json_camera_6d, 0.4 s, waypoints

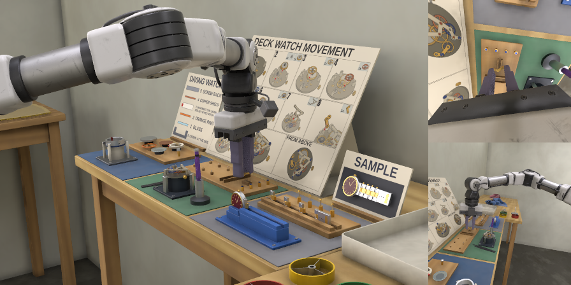R 57 52 1408, 5 97 25, -63 23 -74, 21. Base. Camera 1281, -5 -97 -25
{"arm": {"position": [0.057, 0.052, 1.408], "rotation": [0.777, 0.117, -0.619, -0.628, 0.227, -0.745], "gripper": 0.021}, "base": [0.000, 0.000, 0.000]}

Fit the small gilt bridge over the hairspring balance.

{"arm": {"position": [-0.009, 0.024, 1.408], "rotation": [0.777, 0.118, -0.619, -0.628, 0.227, -0.745], "gripper": 0.015}, "base": [0.000, 0.000, 0.000]}
